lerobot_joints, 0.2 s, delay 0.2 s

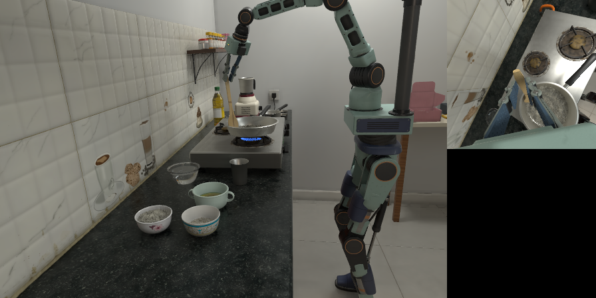R joints -38 26 -41 82 2 55 -128, 640 16 392, 38 -24 -89, -73 -67 -14, 20. Torso joints 444. Base. Camera 333 1489 501, 22 -93 -29, -97 -21 -6
{"j1.pos": -38.5, "j2.pos": 25.8, "j3.pos": -41.4, "j4.pos": 82.4, "j5.pos": 2.0, "j6.pos": 55.4, "j7.pos": -127.9, "grip.pos": 15, "t1.pos": 444.2, "forward.pos": 0.0, "left.pos": 0.0, "turn_left.pos": 0.0}

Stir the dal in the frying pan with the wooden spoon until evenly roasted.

{"j1.pos": -37.6, "j2.pos": 25.2, "j3.pos": -40.2, "j4.pos": 83.0, "j5.pos": 9.7, "j6.pos": 62.3, "j7.pos": -127.2, "grip.pos": 0, "t1.pos": 444.2, "forward.pos": 0.0, "left.pos": 0.1, "turn_left.pos": 0.0}
